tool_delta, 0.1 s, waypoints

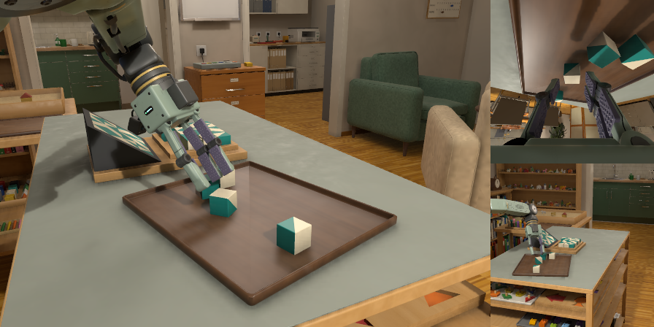R -60 205 553, 51 82 -25, 44 0 90, 45. Base. Camera 272, -1 33 94, 100 2 0

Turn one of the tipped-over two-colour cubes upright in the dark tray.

R505499526498500497500 B499500500
